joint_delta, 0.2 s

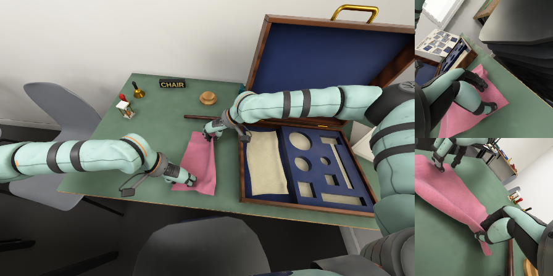R joints 88 62 -86 113 98 -40 1, 473 -75 25, 0 0 -100, 22 97 0, 0, tips 15 33 105, 18 45 104, 4 43 103. L joints 70 57 -71 134 93 -60 1, 321 46 20, 0 0 -100, 22 98 0, 36, tips 13 -15 104, 18 -64 105, 4 -64 105. Torso joints 152. Base. Head -7 44. Camera 201 -10 487, 52 -9 -85, -12 -99 3

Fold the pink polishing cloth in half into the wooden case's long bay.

Rt500503499i500497499m500500500 L485495494491485505488499t500500500i500500500m500499500 B500500500
